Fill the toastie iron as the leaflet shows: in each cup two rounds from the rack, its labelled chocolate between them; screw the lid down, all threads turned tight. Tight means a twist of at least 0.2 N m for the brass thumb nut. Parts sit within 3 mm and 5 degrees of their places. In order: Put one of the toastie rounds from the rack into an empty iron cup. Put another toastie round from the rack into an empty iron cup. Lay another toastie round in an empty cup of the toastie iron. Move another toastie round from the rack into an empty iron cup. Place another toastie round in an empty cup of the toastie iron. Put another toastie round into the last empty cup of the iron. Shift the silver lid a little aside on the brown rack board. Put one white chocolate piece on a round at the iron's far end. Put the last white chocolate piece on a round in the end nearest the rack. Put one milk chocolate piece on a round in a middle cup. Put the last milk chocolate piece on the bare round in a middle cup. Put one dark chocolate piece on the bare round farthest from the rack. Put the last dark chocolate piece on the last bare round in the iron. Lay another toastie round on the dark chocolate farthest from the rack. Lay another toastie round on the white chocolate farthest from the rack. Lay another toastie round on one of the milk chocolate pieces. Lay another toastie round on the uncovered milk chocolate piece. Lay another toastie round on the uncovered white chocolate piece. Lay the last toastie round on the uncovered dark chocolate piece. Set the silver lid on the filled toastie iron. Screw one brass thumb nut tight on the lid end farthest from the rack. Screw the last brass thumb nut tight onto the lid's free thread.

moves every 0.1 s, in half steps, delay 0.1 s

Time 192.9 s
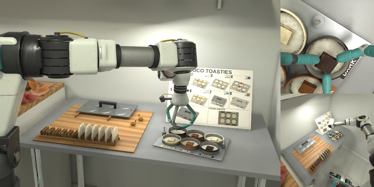C519 R550661579500600500541500591031t500479666i521511667m480510667e536552494

hold
R497502498500498500500t500500499i495499498m506499498
R497508498500494500500t500499500i496500498m505500498
R497512498500492500500t500499501i496500499e494502518
R497512498500494500500t500499501i497500499m503500499
R498506499500496500500t500501500i499500500m501500500
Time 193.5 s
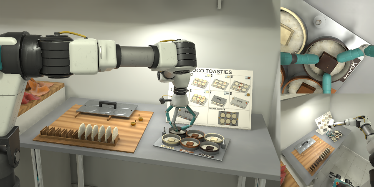C519 R550663579500600500538500593032t500478667i521512667m480511667e536552495

Rt500500499i500499500m499500500
Rt500499499i501500500m498501500
Rt500497500i502501500m498501500
Ri501501500m498501500
Rt500498501m499501500
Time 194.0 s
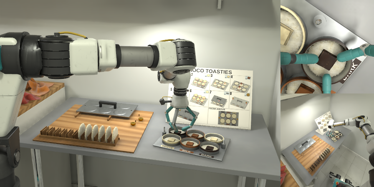C519 R550664579500600500536500593036t500476666i523512668m478512667e536552496

Rt500498501m499501500
hold
Ri500501500
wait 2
R497482498
R497464498
R497438498
R497418498
